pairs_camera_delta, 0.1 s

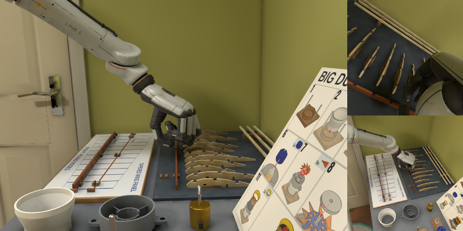R 8 95 889, 3 98 20, 99 0 -14, 2, tips 24 50 155, 25 84 157, 9 61 105, -14 57 94, -30 55 84. Base. Camera 288, -3 -98 -19

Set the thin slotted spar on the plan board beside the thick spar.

position x=+0 y=+2 z=+1 grip=-1 thumb thumb_x=+0 thumb_y=+0 thumb_z=+0 index index_x=+0 index_y=+0 index_z=+0 middle middle_x=+0 middle_y=+0 middle_z=+0 ring ring_x=+0 ring_y=+0 ring_z=+0 little little_x=+0 little_y=+0 little_z=+0
